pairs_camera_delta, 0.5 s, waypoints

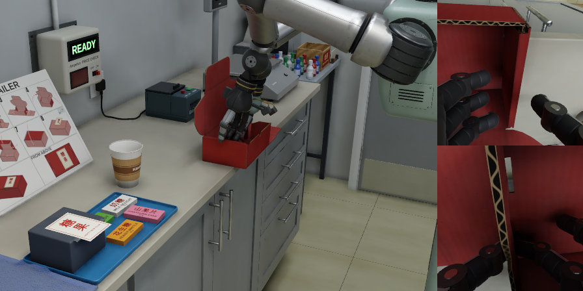R 75 -42 1904, -23 87 44, -43 31 -85, 0, tips 0 -5 144, 23 54 146, 0 10 142, -23 37 147. L 22 -32 1690, -35 88 32, -38 18 -91, 42, tips 0 31 144, 23 -28 147, 0 -29 146, -23 -18 142. Base. Camera 1598, 2 -93 -37

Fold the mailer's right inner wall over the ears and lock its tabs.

R: position x=+3 y=+8 z=+2 rotation rx=+1.2 ry=+0.2 rz=-0.7 thumb thumb_x=+0 thumb_y=+13 thumb_z=-7 index index_x=+0 index_y=+2 index_z=+1 middle middle_x=+0 middle_y=-14 middle_z=-6 | L: position x=+3 y=-16 z=+5 rotation rx=+1.6 ry=+5.2 rz=-17.2 grip=+18 thumb thumb_x=+0 thumb_y=+9 thumb_z=+0 index index_x=+0 index_y=-10 index_z=+0 middle middle_x=+0 middle_y=-9 middle_z=+0 ring ring_x=+0 ring_y=-22 ring_z=+4 | base forward=+0 left=+0 turn_left=+0.0
